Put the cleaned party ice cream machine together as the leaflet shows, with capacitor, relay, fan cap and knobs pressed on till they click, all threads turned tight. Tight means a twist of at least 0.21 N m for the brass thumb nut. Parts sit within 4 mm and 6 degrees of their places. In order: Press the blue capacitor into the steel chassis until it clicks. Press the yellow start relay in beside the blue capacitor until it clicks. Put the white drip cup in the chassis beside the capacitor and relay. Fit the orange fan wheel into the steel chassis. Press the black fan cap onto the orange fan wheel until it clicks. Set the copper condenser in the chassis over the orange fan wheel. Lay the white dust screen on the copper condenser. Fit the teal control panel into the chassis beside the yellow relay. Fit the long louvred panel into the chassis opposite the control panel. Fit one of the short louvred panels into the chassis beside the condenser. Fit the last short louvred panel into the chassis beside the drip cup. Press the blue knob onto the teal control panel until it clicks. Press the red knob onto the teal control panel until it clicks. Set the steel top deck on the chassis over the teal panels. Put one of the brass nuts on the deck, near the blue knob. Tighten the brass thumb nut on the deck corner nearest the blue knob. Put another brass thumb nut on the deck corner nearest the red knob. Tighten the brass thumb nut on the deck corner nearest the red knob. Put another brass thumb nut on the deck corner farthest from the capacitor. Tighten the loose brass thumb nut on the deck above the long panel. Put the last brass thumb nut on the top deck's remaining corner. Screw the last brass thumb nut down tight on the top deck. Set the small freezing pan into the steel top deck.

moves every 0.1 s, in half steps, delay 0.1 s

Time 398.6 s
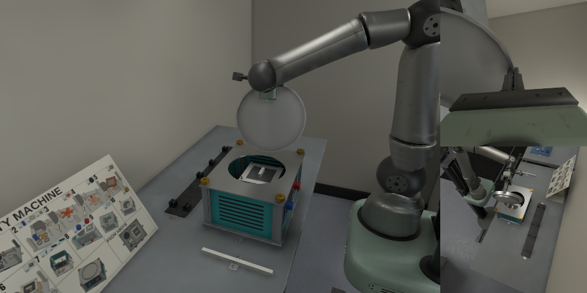C526 R540562484525531592508405530002e610516414

R454498400500484500500
R455498402500486500500
R456496403500488500500
R460498411500490500500
R470512434500492500500
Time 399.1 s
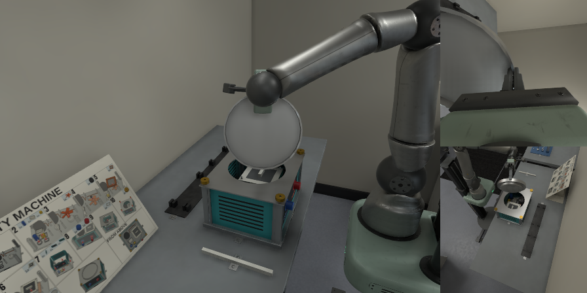C526 R529562456512531594504405531002e607516413

R482522462
R493520486502498499500
R498514496
R500506500
hold
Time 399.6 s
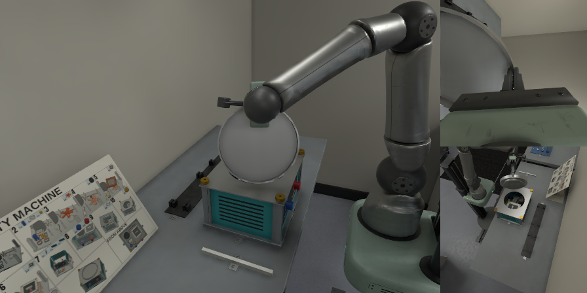C526 R524567446508530595502405530002e600517415

hold
hold
hold
R501500497e497500508
R501504497
R500508500
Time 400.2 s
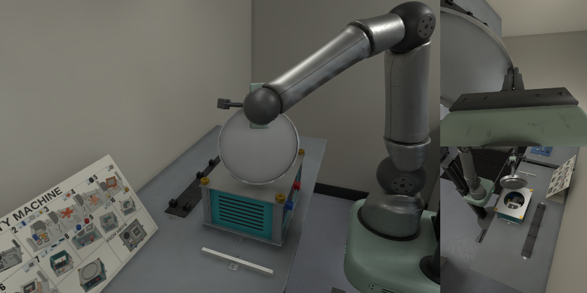C526 R524568446508530595502405530002e600517416

R500512496
R500510496
R500506500497500499500
R503504510493500499500
R504504520489500501500
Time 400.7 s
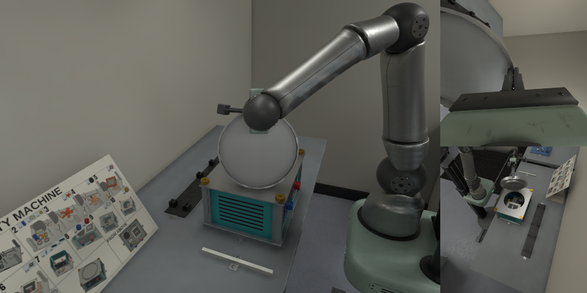C526 R524572446508532594502405532002e599517416

R505512540479500502500
R506522558468500503500
R509532568462500504500
R508540571460500505500
R509546568459500504500
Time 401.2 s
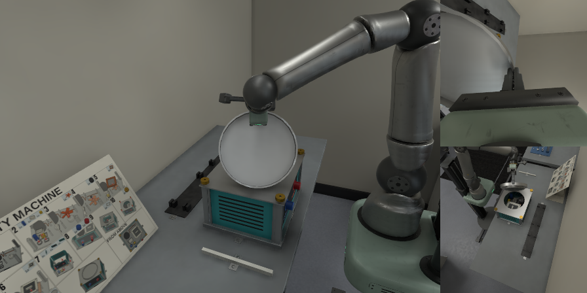C526 R525579460507557582504418557002e607516415

R507552564459500504500
R506558558459500504500
R506562554460500505500
R506568549460500505500
R505572543459502504500
